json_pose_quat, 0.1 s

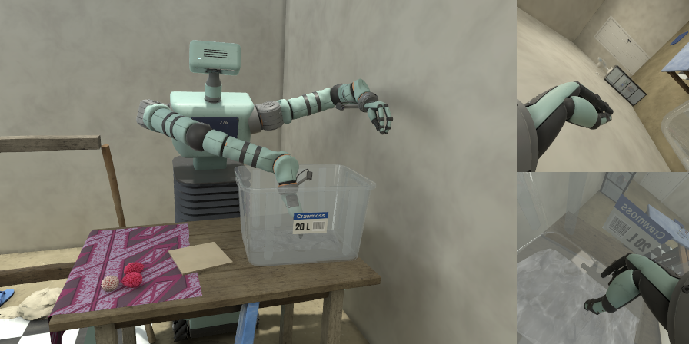R 592 200 677, -25 23 -94, 94 -16 -30, 33, tips 13 8 105, 13 70 106, 5 37 62. L 642 427 986, 50 0 -86, -86 -3 -50, 0, tips 11 -37 103, 19 -42 105, 3 -42 105. Camera 1529 -192 1109, -93 26 -24, 26 97 2
{"right": {"position": [0.592, 0.200, 0.677], "rotation": [0.174, -0.762, -0.623, 0.025], "gripper": 0.033, "thumb": [0.013, 0.008, 0.105], "index": [0.013, 0.070, 0.106], "middle": [0.005, 0.037, 0.062]}, "left": {"position": [0.642, 0.427, 0.986], "rotation": [0.183, -0.692, 0.673, -0.186], "gripper": 0.000, "thumb": [0.011, -0.037, 0.103], "index": [0.019, -0.042, 0.105], "middle": [0.003, -0.042, 0.105]}}

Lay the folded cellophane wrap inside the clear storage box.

{"right": {"position": [0.592, 0.200, 0.679], "index": [0.013, 0.071, 0.106], "middle": [0.005, 0.037, 0.061]}, "left": {"position": [0.642, 0.428, 0.986], "thumb": [0.012, -0.038, 0.102], "index": [0.019, -0.041, 0.105], "middle": [0.003, -0.040, 0.105]}}
